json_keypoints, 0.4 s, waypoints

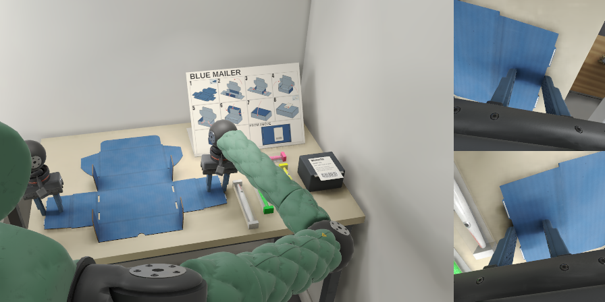R 878 -296 872, -2 9 -100, -23 97 9, 42. L 755 202 872, 2 -9 -100, -24 97 -10, 41. Base. Camera -293 -334 1880, 81 0 -59, 2 -100 2
{"right": {"points": [880.9, -307.2, 991.4, 885.5, -325.9, 869.0, 871.2, -266.3, 874.8]}, "left": {"points": [752.9, 213.3, 991.6, 747.9, 231.5, 869.3, 762.5, 172.7, 875.1]}, "base": [0.0, 0.0, 0.000]}

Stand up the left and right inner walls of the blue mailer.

{"right": {"points": [881.3, -312.5, 983.8, 885.7, -329.4, 861.3, 871.5, -270.9, 867.7]}, "left": {"points": [751.0, 220.1, 984.9, 746.5, 236.6, 862.4, 760.9, 178.9, 868.7]}}
